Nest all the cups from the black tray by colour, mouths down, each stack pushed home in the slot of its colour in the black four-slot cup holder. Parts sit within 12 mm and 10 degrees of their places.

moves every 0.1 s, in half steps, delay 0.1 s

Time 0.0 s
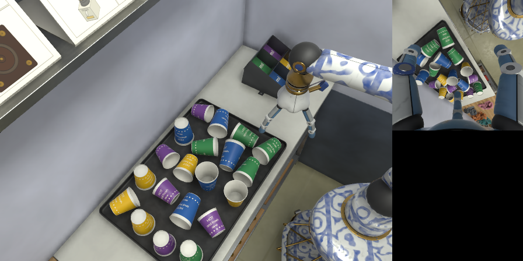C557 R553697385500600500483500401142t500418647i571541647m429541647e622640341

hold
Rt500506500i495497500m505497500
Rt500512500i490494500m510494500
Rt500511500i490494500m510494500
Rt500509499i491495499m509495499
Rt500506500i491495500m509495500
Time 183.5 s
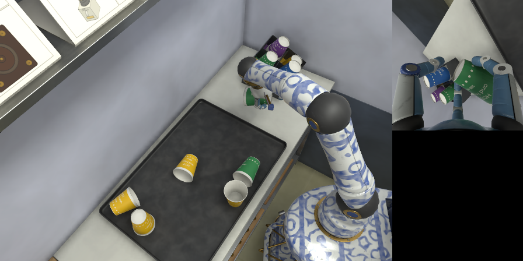C557 R554732442544585528412534533061t500463646i534520647m466521647e564652357

R545410623526464414500m504498499
R545418625527464408500
R539434619525466408500m504498499
R530454608522470414500
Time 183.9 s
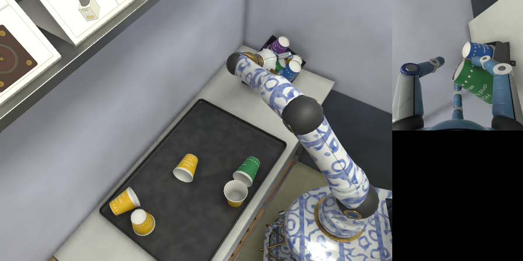C557 R565712468573543554438575523060t500463646i533520647m467519647e552662363

R516484577518478439500i496498499
R503506546511486465500m504499499
R497510518505494486500
R498506506502498494500i495499500m504499499
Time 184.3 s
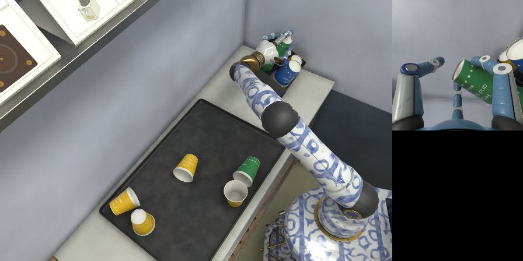C557 R569706486573503568473593526060t500463646i533519646m467519647e542675370

Rm504499499
R500500500
R500502500
R496514502504500502500i495499499
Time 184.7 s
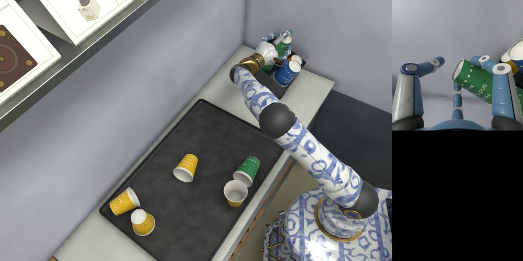C557 R569707487573500568475593526059t500463646i533519647m467518646e541676370

R492530505506500502500m504500500
R485546509508500501500
R481556511506500502500
R479562514
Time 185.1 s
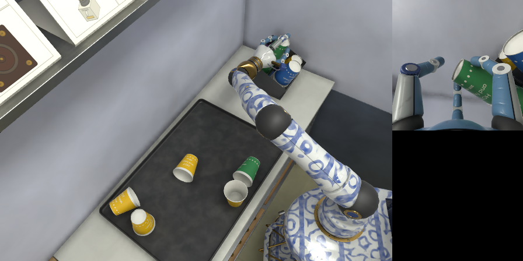C557 R567713488573498568474592530059t500463646i532518647m467519647e539681372

R479562516m505499499
R479556516i496500499
R481548513t500498500i498501499m503500499
R489534509t500492500i503504499m497504500
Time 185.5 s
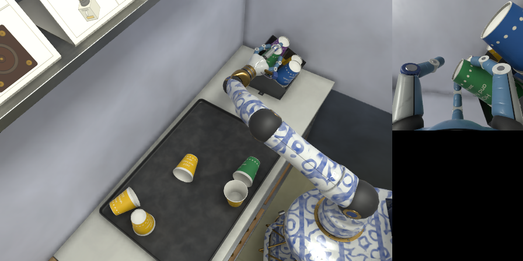C557 R563726491573498568474591531058t500463646i532518647m468519647e536691377

R492522507t500487500i509508499m490508500
R494514504i510509499m489509499
R496508502i509507500m491505500
Ri504502500m496501500
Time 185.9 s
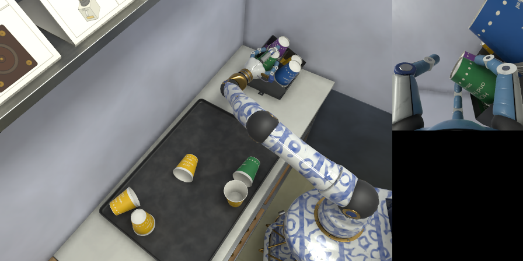C557 R561731492573498568474591531075t500453646i538523646m462523647e535696379

Ri501499500
Ri500498500
R500500500
R500498500
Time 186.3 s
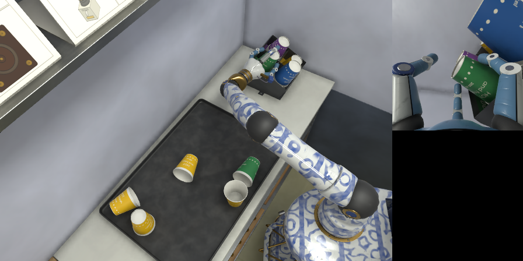C557 R561732492573498568474591531086t500450646i544526646m456526646e535697379

R508480495i499499501
R515460487
R514456473494502504500
R507462457487506509500t500501500i499499500m502499500
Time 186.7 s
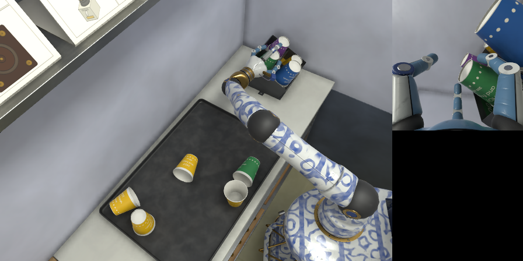C557 R562727490573498568473591531085t500450646i544525647m456526646e535693377

R488486425467514518500t500504500i496498500m504497500
R468514394448518528500t500501500i499500500m501499500
R456530371434514535500
R453534359427510540500t500499500
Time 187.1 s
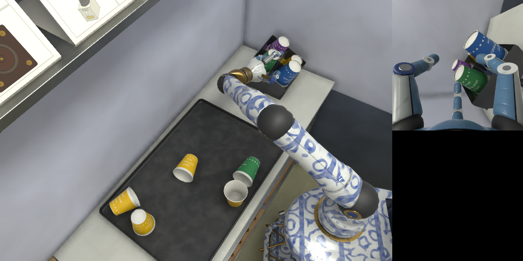C557 R558726472576528559461592508080t500452646i541524647m458524646e540677369

R453536353423502542500
R453536353425494544500
R453538353429486543500
R453538351431478543500
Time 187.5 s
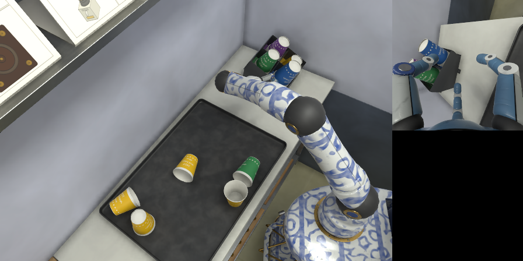C557 R548735441560573534438569462082t500451646i542525647m457524646e554659361

R451540351433472545500
R451540351437468545500
R456542361447466542500
R463544378457468537500
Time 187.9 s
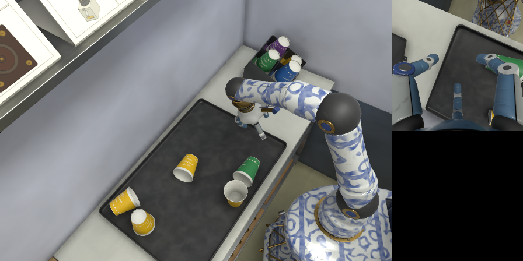C557 R537744409530595506437524426082t500451646i542525647m457525646e569649354

R478544415470476526500
R490538453483486513500
R497524480490496507500
R498508494
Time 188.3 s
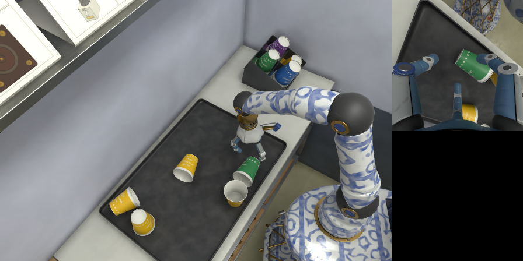C557 R533753393515599492447502415082t500451646i542525647m457525646e574646352

hold
hold
R500516500500498500500
R500534500498496500500
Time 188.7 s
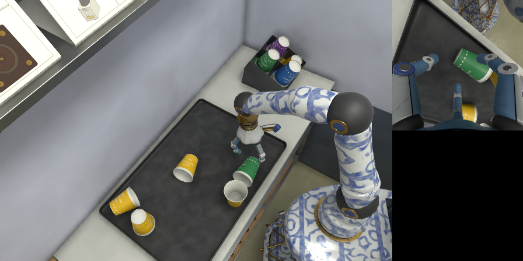C557 R532753392514599491447500415082t500451646i542525647m457525646e574647352

R502548498
R506552496t500503500i498498500m502499500
R508552493t500508500i493496500m507496500
R508548495t500501500i499499500m502499500
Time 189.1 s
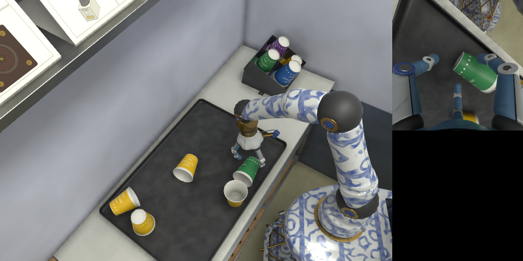C557 R533764392515598490448499414080t500452646i541524647m458524646e570649356

R506536498t500504499i494496499m506496499
R504522498t500502500i498499500m502499500
R502510498t500505500i496498500m504498500
Rt500504501i496498501m504498501
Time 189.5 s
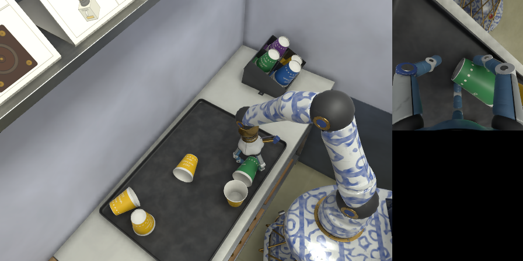C557 R534770391515598490448499414069t500457646i536521646m463521646e567651358

R500500500t500504500i496498500
Rt500501500i496498499m503498500
R500496502t500504499i492496498m507496498
R502474506502502500500t500507499i489494497m511494497
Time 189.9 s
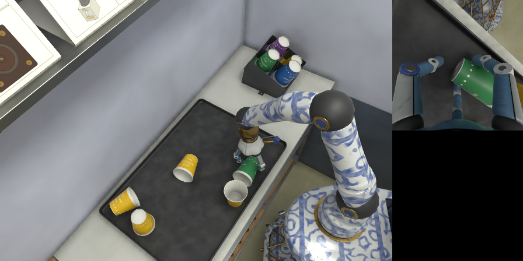C557 R534771391514598490448499414063t500461646i535519647m465519647e567651358

R507450518504504496500t500506498m511495497
R521428547511512489500t500503499
R534414580521522480500t500496502i499503501m502503501
R546410603530528474500t500495502i499504501
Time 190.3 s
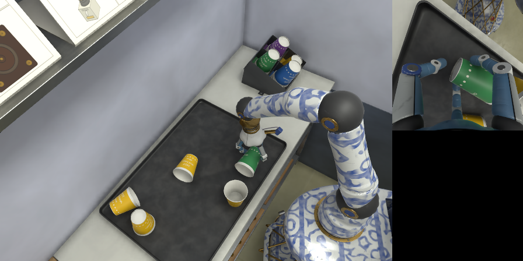C557 R537759398519598495443507418055t500467645i533516646m466516646e571649355

R551412619536532467500i498504501m502504501
R551416625541532463500i498503500m503502500
R551414627547530460500i497501500
R549412627553528458500m504500500
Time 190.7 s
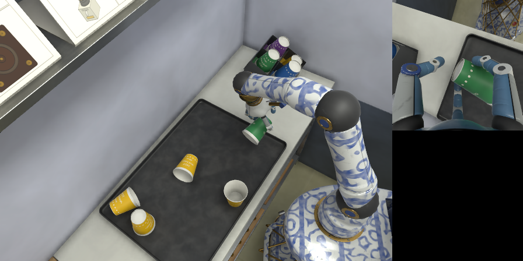C557 R549740423541590513432540439062t500463647i534520647m466520647e569649356

R548412629557526456500i497499499m504499499
R546414629561522453500i496499499
R546414629565516453500m504498499
R543416627569510453500i496499499
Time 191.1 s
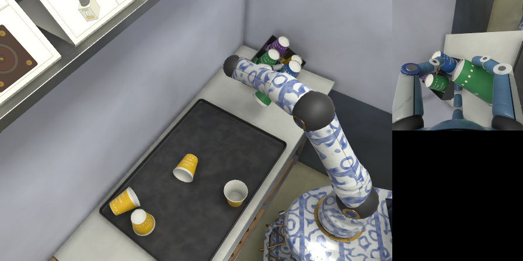C557 R558724447566568531439573470061t500463647i534520647m467520647e559657362

R542420627571506451500i496498499
R537432624569500451500i496498499
R528450610561494457500i496498499m504498499
R516480577544492471500
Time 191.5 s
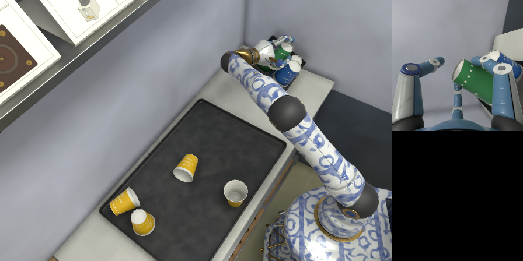C557 R569705478585517550470594519060t500463647i533519647m467519647e547671372

R501504544525494482500i495499499m505498499
R497508518511496491500m505499499
R498504506
hold
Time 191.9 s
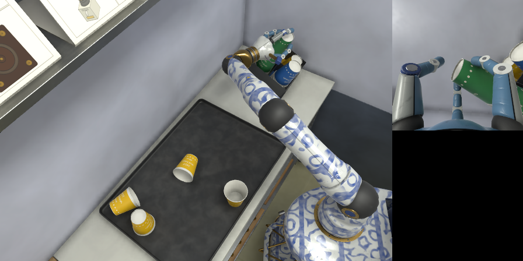C557 R570704486585500553479592533059t500463647i533519646m467518647e543682378

hold
Ri495499500
R500502500
R498514502496498502500
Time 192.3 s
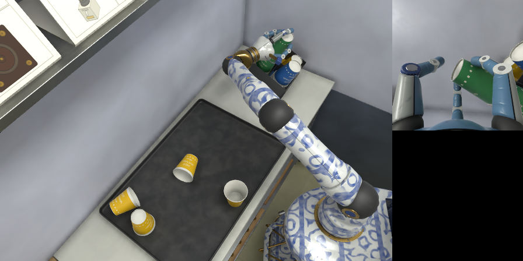C557 R570704486584500554479592533059t500463647i533519646m467518646e543682378

R494530504492496507500
R489546509493496509500i495499499
R483558511494498506500m505500499
R477562516496498504500
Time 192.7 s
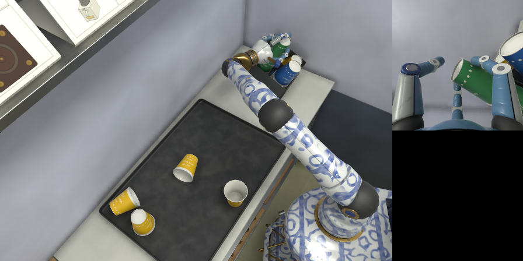C557 R568712487583505555475592529059t500463647i532518647m467518646e543683379

R477562516
R481556515m505500500
R483548513t500498500i497501499m503501500
R487534509t500492500i503504499m497504500
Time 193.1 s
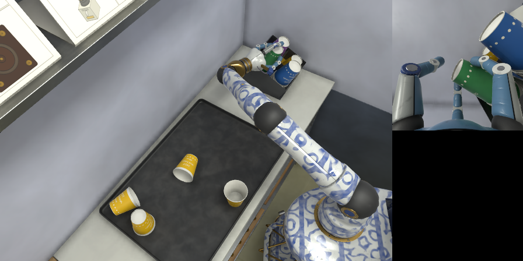C557 R564723490583507556474592528059t500463647i532518647m468519646e540692384

R490524507t500487500i509508500m491507500
R494514504i509509500m490508500
R496508502i509507500m491505500
Ri504501500m496501500
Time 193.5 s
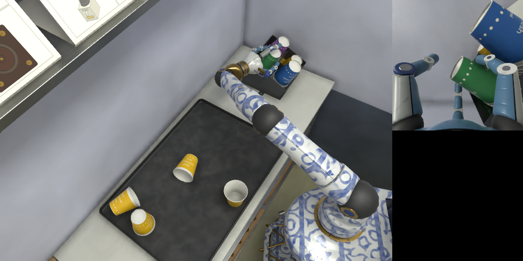C557 R562729492583507556473592528082t500450647i541526647m459526647e540698386

R500502500
Ri500498500
Rm500499500
R502496500
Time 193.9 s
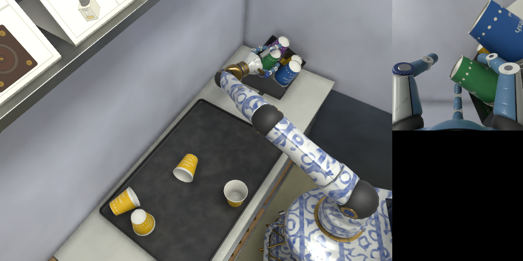C557 R562730492583507556473592528085t500450647i544526647m456526647e540698386

R508480495
R513460489
R510450477498498502500
R497454464499496508500t500502500i498499500m501499500
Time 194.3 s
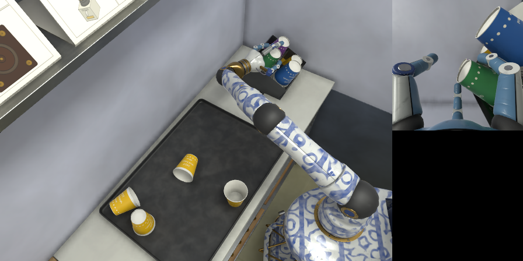C557 R564724490582507556473592527085t500449647i544525647m456525647e540694384

R465476436497494518500t500503500i496498500m504498500
R433498411494490529500t500501500i499499500m501499500
R410510392491486535500
R399512381489486541500
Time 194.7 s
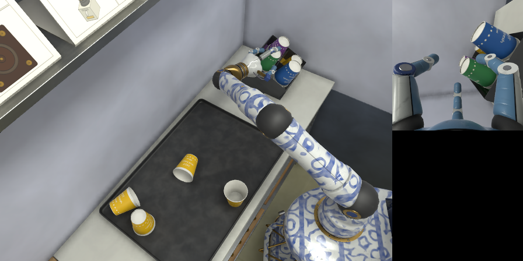C557 R554721476576521561458588522081t500451647i542524647m458524647e540679372

R395514377487486541500
R395514377485488541500
R397514377483488541500
R397514377481488540500
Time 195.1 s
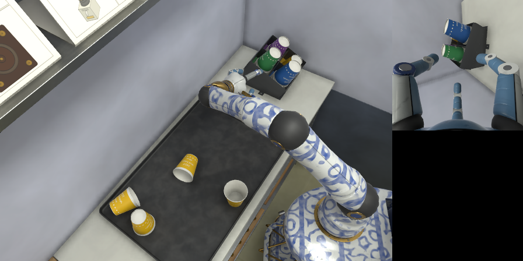C557 R531724450559547566432573509082t500451647i542524647m458524647e544665355

R397514379481490538500
R395514377479490538500
R395514379477490538500
R397514381475490538500
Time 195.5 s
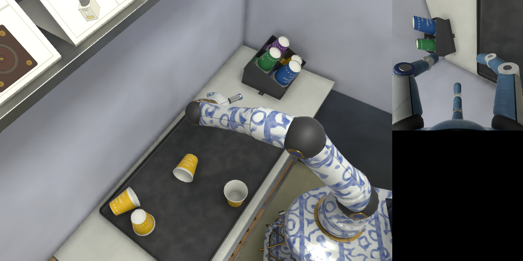C557 R509728424537569563415552494082t500451647i542524647m458524647e550657345

R395514379473490536500
R395514379472488534500
R395514379470490532500
R393516380468490532500
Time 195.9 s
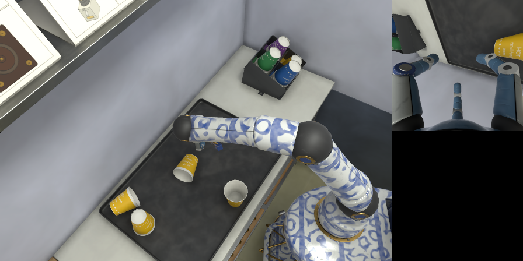C557 R490731401517584552407530481082t500451647i542524647m458524647e552655340

R393516380468490530500
R395516381468490528500
R395516381464490527500
R393518382464490527500
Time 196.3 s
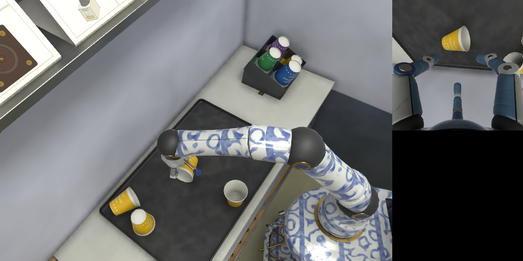C557 R464734372493595530405502470082t500451647i542524647m458524647e548658338

R391518380462490525500
R393518382462490523500
R402522393463490519500
R413528404467490516500
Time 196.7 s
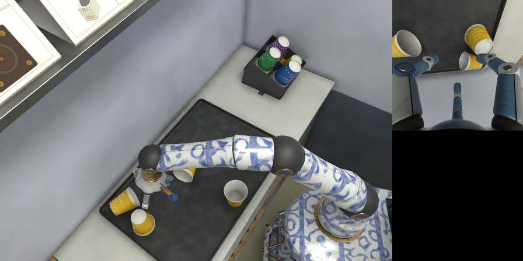C557 R442738346476597504408479467082t500451647i542524647m458524647e539666338

R439532434477494512500
R465532466487496509500
R485522487492498505500
hold
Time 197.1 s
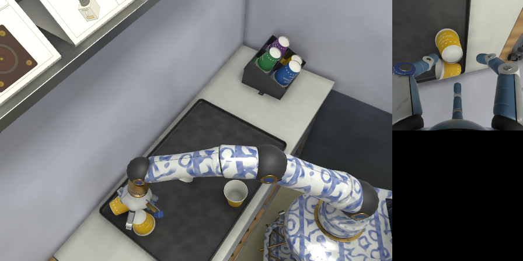C557 R431744334470595490411469467082t500451647i542524647m458524647e531676338

hold
hold
R506514500500500502500
R510530497
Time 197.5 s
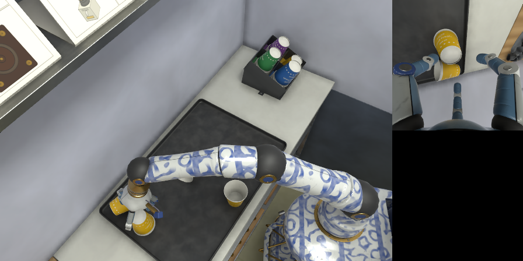C557 R431745334470595489411468467082t500451647i542524647m458524647e530677338

R508542497
R502548500t500503500i497499500m503499500
R500550500t500508500i493496500m507496500
R502544500t500512500i490494500m510494500
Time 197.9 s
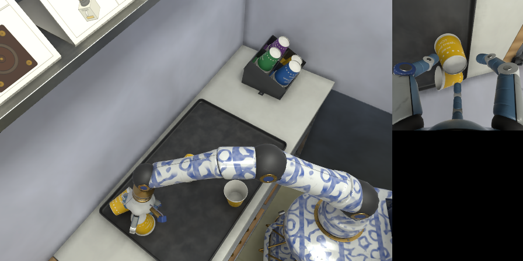C557 R432754333469595489411467467079t500452647i541524647m459524647e530676339

R500534500t500501500i498499500m502499500
R500522500t500505499i494496499m507496499
Rt500503500i498499500m503499500
Rt500505500i496498500m504498500
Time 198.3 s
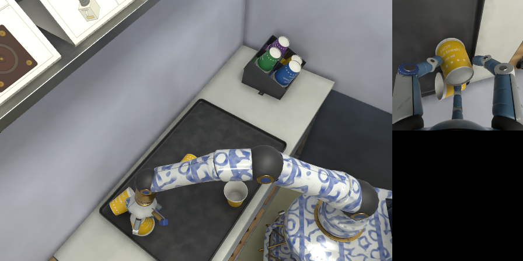C557 R432761333469595489411467467062t500460646i534519646m466519647e529678339

Rt500501500i499500500
Rt500503499i494497499m506496498
R500496500t500507498i490494497m510494497
R500480500
R502460502t500505499i493496498m507496498
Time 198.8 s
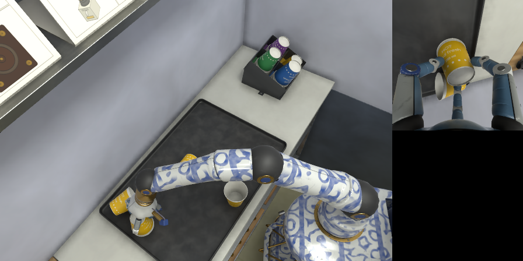C557 R432761333469595489411467467058t500463646i532518646m469518646e529678339

R515444513498508500500t500503500i494498499m507498499
R530436528496518498500
R556426552494532496500t500502500m506499499
R578418572492544497500
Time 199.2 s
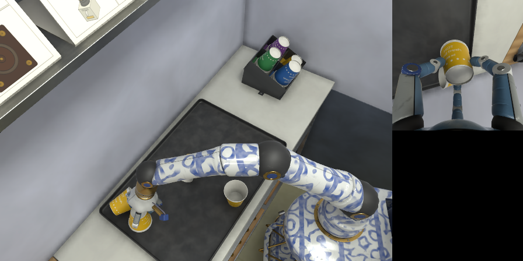C557 R435750336469594489410467473054t500465646i531517646m470517646e534672339

R590412584492550497500t500501499
R597410589490554495500i495499499m505498499
R597412591490556495500
R599414593490556495500
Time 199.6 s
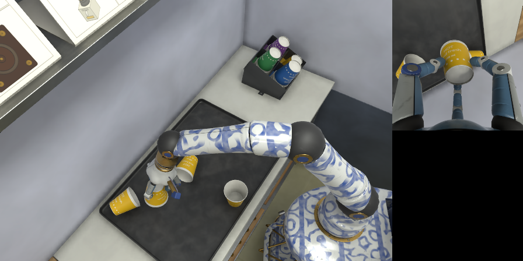C557 R453732353468594495406468508054t500465646i531517646m470517646e551656342

R601416593490558495500
R603418595490558495500m504499499
R601424597490558497500
R604428599488560497500
